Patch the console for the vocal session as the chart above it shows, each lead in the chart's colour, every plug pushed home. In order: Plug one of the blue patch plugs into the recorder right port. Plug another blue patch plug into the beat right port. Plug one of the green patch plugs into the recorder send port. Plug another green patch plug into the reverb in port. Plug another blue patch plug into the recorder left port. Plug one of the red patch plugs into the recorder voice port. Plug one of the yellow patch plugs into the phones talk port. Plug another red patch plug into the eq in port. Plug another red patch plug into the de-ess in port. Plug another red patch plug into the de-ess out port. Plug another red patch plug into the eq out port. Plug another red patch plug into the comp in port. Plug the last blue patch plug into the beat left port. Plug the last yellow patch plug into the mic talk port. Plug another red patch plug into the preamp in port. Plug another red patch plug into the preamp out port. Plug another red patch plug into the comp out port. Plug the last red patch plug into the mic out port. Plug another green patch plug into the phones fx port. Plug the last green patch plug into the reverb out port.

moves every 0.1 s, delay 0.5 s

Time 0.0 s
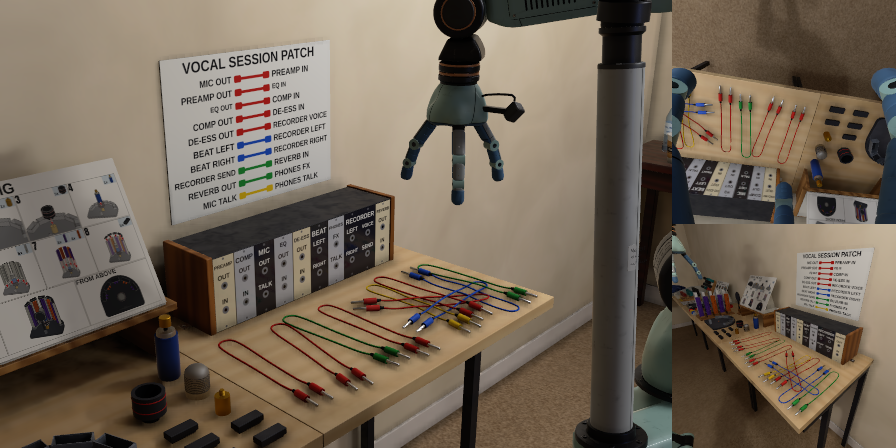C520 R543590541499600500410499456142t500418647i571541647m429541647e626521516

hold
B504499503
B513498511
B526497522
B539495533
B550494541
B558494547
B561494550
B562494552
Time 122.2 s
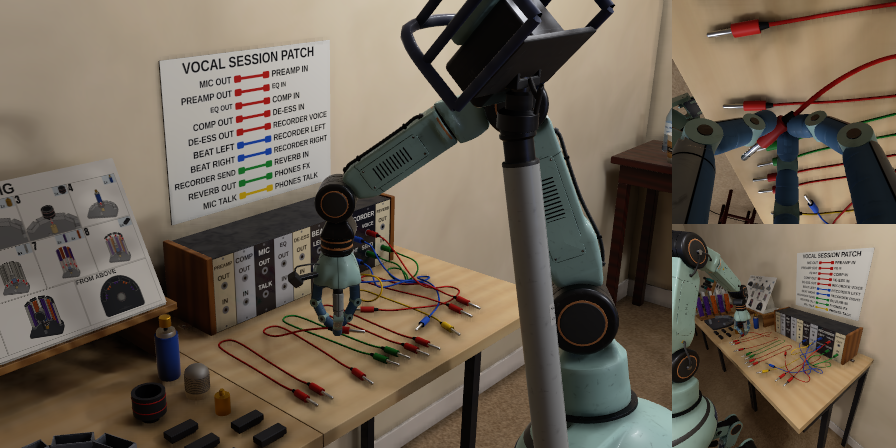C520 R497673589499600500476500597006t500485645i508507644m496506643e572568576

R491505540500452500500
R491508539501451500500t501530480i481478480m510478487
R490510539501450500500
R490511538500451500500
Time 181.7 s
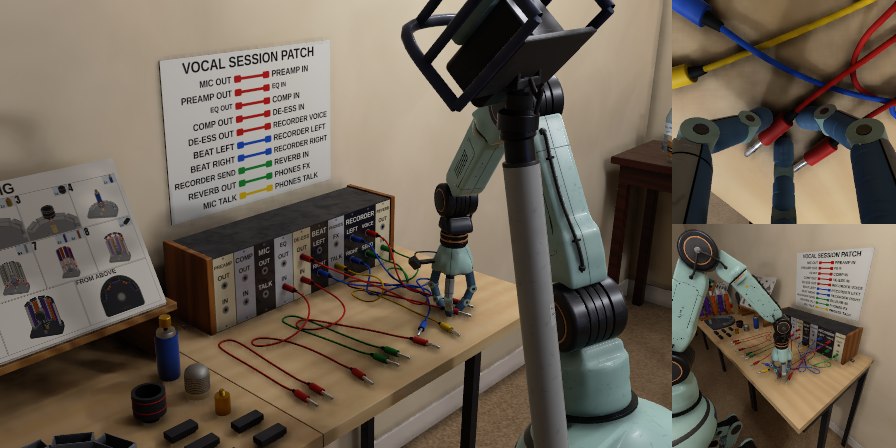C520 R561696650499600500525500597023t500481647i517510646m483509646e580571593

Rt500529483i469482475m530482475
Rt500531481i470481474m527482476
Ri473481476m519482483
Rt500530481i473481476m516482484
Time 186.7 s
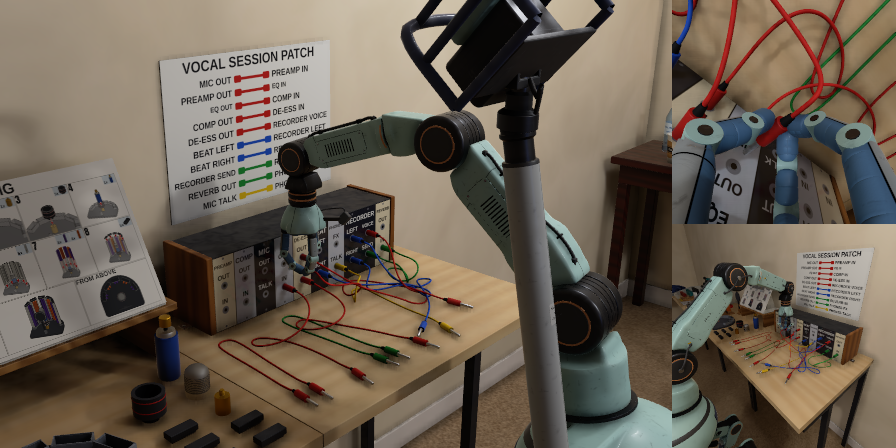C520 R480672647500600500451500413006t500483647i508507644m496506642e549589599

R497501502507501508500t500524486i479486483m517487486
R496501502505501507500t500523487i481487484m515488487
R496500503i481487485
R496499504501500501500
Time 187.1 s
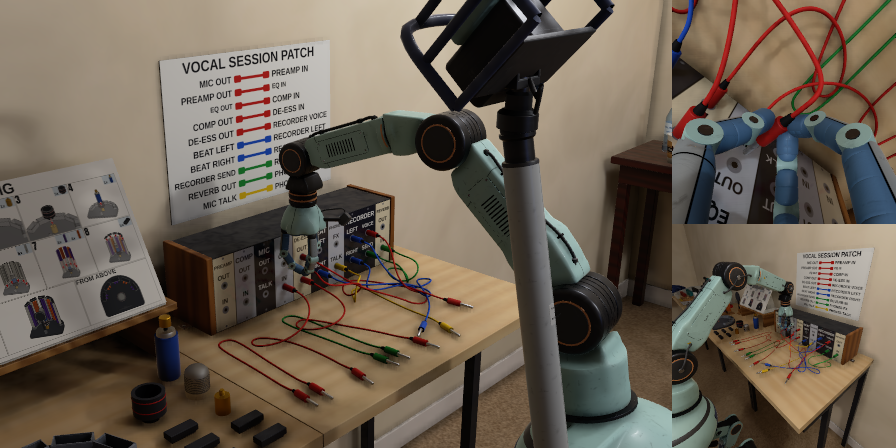C520 R479672648497600503450501413006t500483647i508507644m496506642e551587598

R496500504502500501500
R496500504504500503500
R498499502503500504500
hold
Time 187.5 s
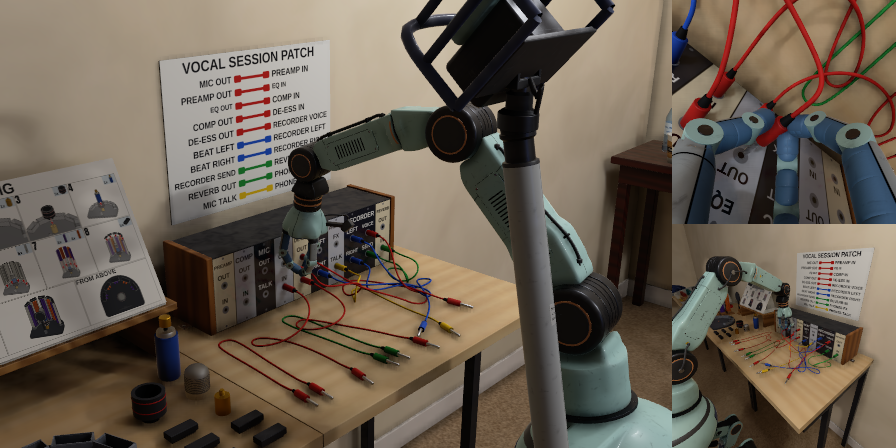C520 R477672649488599510449503414007t500483647i508507644m496506642e554584596

hold
hold
R498500502504500504500
R497500503509500508500
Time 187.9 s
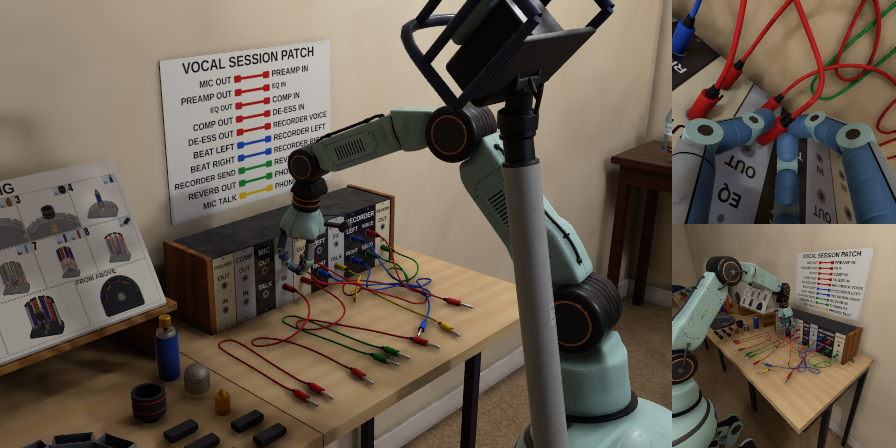C520 R476672650484598514449504414007t500483647i508507644m496506642e554584596

R497499503510500510500t500524486i479486483m516487486
R496499503509500510500t500520490i483488487m513489489
R496499503506500507500t500507497i493496496m505496497
Rt500499500i501500500m499500500
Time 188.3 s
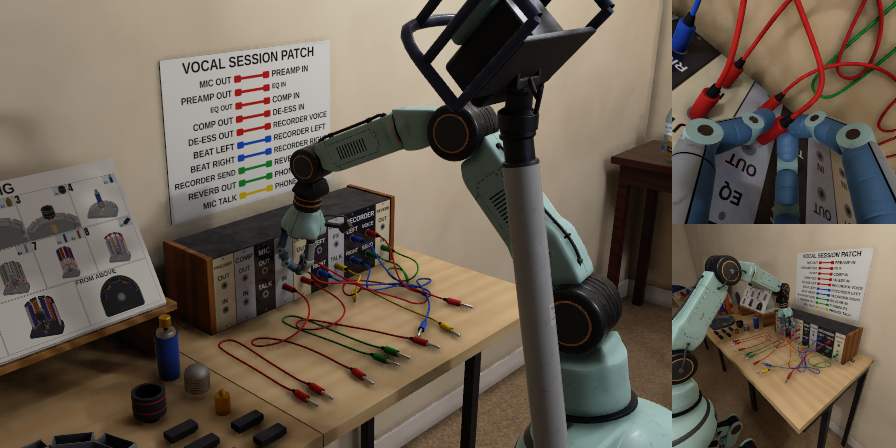C520 R475672651482597516449505414007t500483647i508507644m496506642e555583595

R498498502t500497500i502501500m497501500
hold
hold
R500501501500500499500i498499499
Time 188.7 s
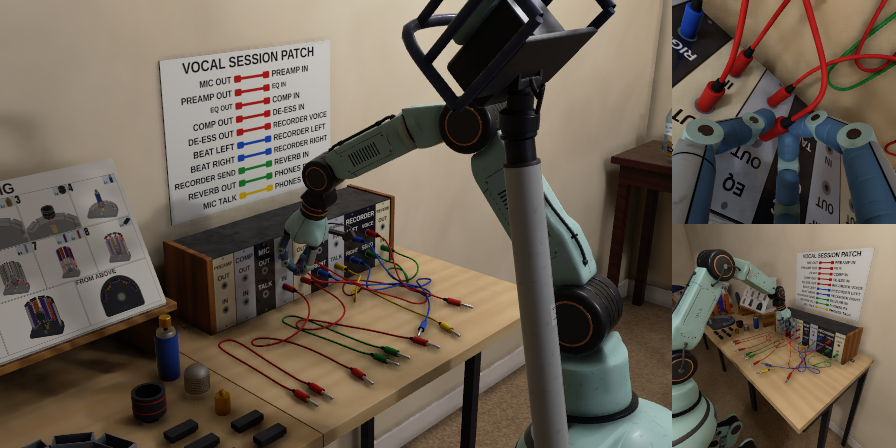C520 R475672652471592528448509415008t500483647i509507644m497506642e559579592

R501501500499499498500
R501501499499498498500t500501500
R502502499503499502500i498499499
R502503499506500506500
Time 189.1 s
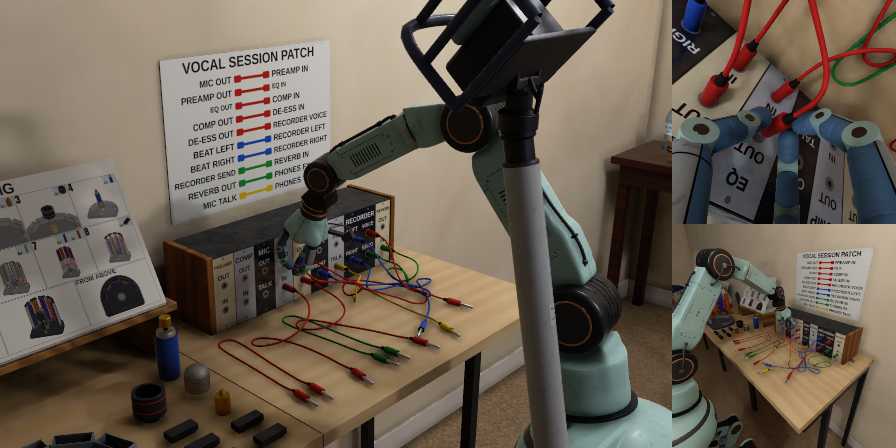C520 R474672652470591528448509415013t500480647i512509645m494507642e559578592

R501502498505500505500i498498499
R500501499502500502500
R500500500
Ri505500503m495499505
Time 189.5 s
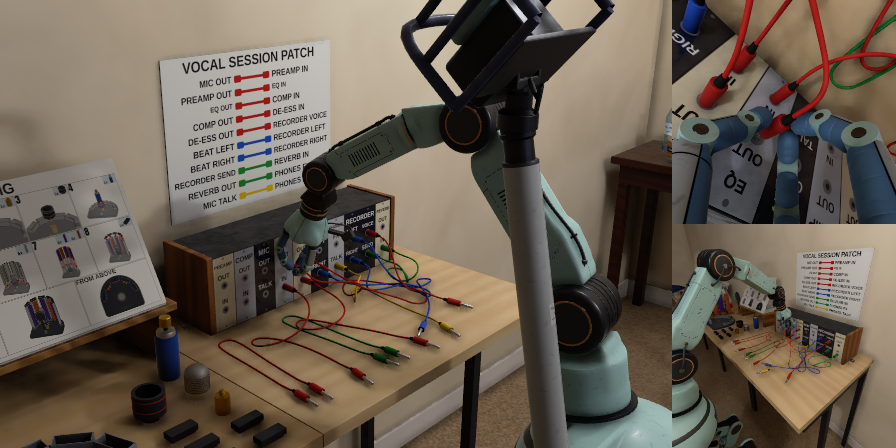C520 R474673652470591529449510415013t500480647i511509645m494507642e560578591

hold
Ri505501502m497499504
Rm502497501
Rm504497500
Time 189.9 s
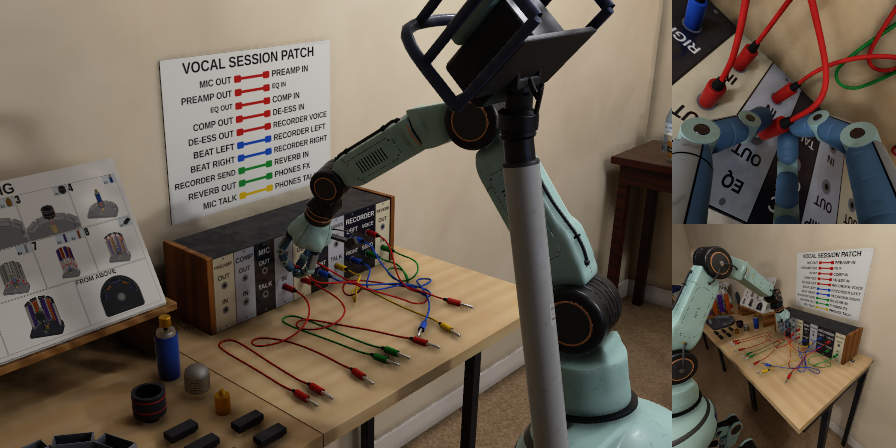C520 R475673652466588533448512415012t500481647i510508644m494507642e561577590

Rt500506498i494496497m507496496
Rt500515493i482489490m517490488
Rt500518491i479487487m520487484
Rt500519490i482489488m518486485
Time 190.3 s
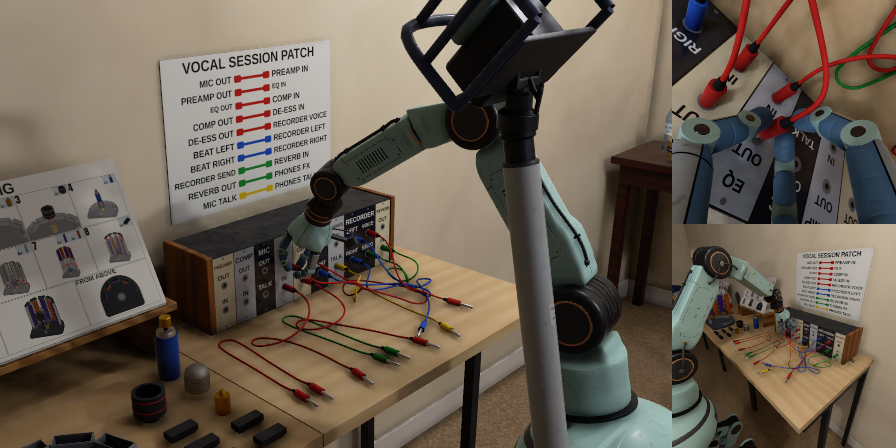C520 R475673652466588533448511415017t500481647i515509647m489507647e561577590

Rt500521488i481487486m519484484
R499500501m518484485
R498500502t500521488
R496500503t500523487i480486484m518483483
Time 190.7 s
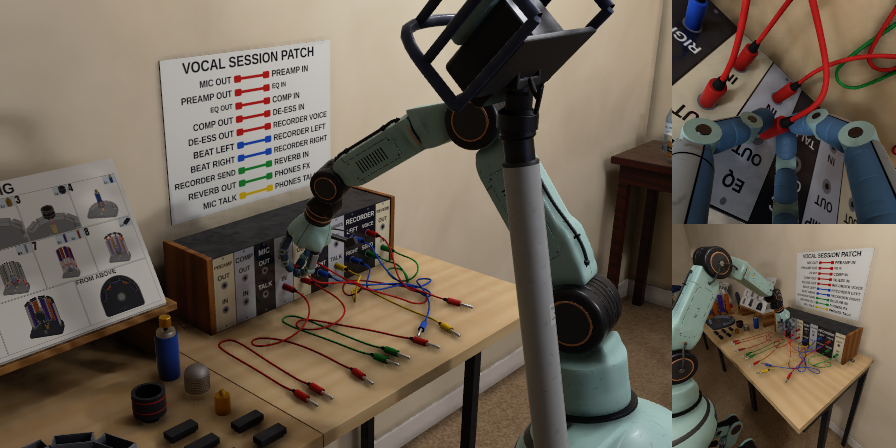C520 R475673652466588533448511415008t500483646i509506644m495506645e561577590

R494500506t500525485i476484481m521481480
R492500508t500528483i474483477m524479476
R490500510t500529482i472482475m524478475
R489500511t500528482i471482474m527480472
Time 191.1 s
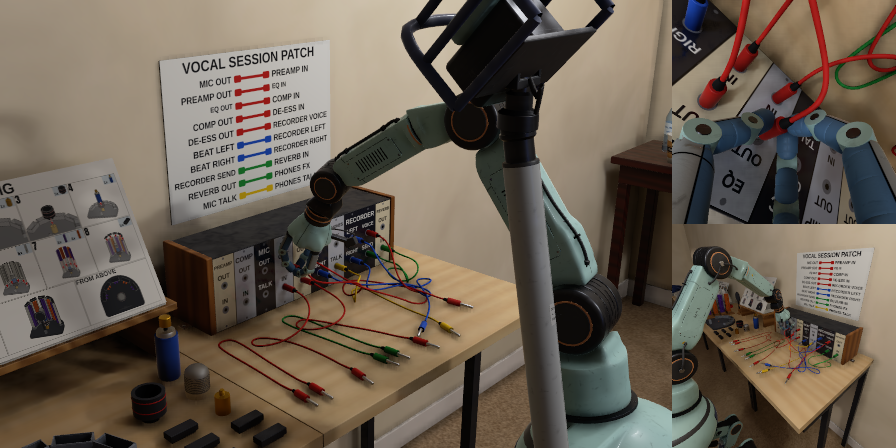C520 R475673652466588533448511415007t500483646i509506644m496506644e561577590

R491500508
hold
hold
R498500502
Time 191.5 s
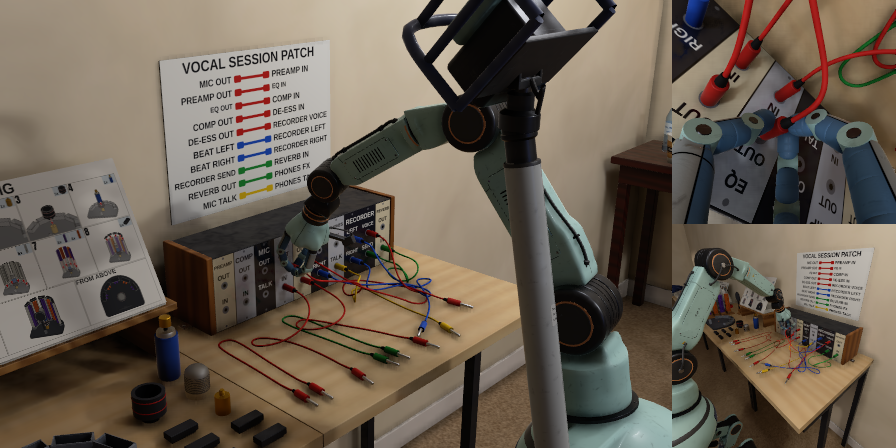C520 R473673653466588532448511415007t500484646i509506644m497506644e559579592

R500500500t500521488i477485482m521484481
R500500500t500507497i491495495m508494495
Rt500499500i501500500m499500500
Rt500498500i502501500m498501500
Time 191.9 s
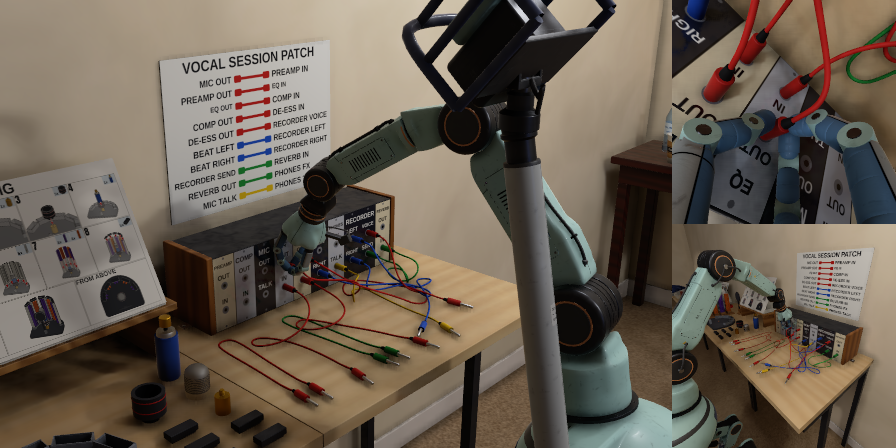C520 R472673655467588532448511415007t500484645i509507644m497507644e558579592

R500500501i502501500
hold
hold
R500500500
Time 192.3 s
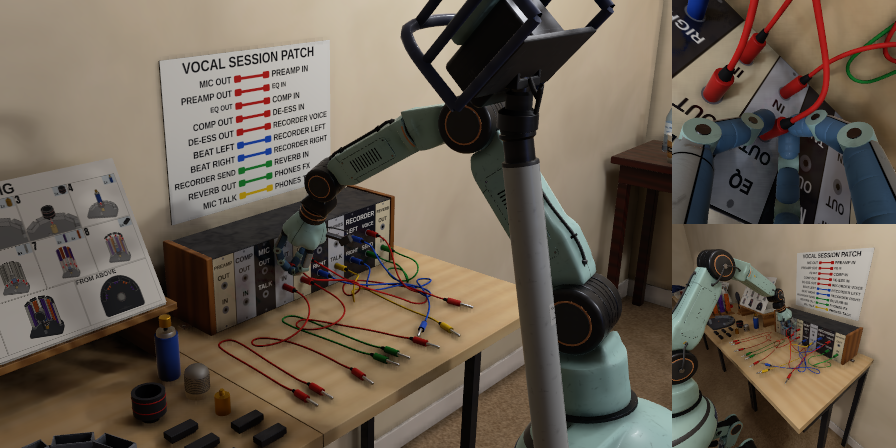C520 R472673654466588533448511415009t500482646i510507645m496507644e559579592

hold
Rt500500499
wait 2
R501497500498500499500
R503494499497500497500
R506490498494500494500t500501500
R510487497491501491500t500503501
R518484497489506491500
